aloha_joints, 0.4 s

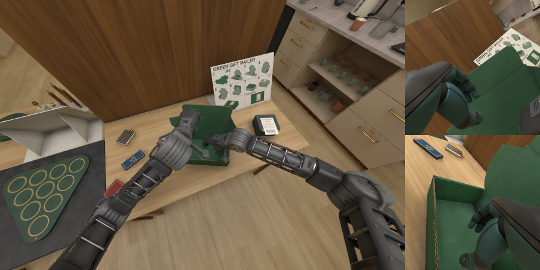R joints 58 40 -78 103 56 -51 15, 514 -46 863, -1 0 -100, 63 77 -1, 50, tips 15 15 124, 24 79 125, 6 80 125, -10 40 66. L joints 30 15 -41 125 -4 -86 38, 533 30 1056, 42 -7 -90, -89 14 -43, 24, tips 15 -27 124, 24 -66 125, 7 -66 125, -10 -41 66. Torso joints 357. Base. Head 0 60. Camera 227 0 1504, 50 0 -87, 0 -100 0
[0.531, 0.260, -0.716, 2.183, -0.073, -1.506, 0.655, 0.25, 0.015, -0.027, 0.124, 0.024, -0.066, 0.125, 0.007, -0.066, 0.125, -0.010, -0.041, 0.066, 1.017, 0.691, -1.370, 1.800, 0.980, -0.888, 0.254, 0.52, 0.015, 0.015, 0.124, 0.024, 0.079, 0.125, 0.006, 0.080, 0.125, -0.010, 0.040, 0.066, 0.357, 0.000, 0.000, 0.000, 0.000, 1.047]

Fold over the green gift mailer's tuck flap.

[0.713, 0.209, -0.601, 2.046, 0.091, -1.512, 0.544, 0.25, 0.015, -0.027, 0.124, 0.024, -0.067, 0.125, 0.006, -0.067, 0.125, -0.010, -0.041, 0.066, 0.951, 0.628, -1.421, 1.667, 0.920, -0.776, 0.229, 0.52, 0.015, 0.015, 0.124, 0.024, 0.079, 0.125, 0.006, 0.080, 0.125, -0.010, 0.040, 0.066, 0.357, 0.000, 0.000, 0.000, -0.002, 1.047]
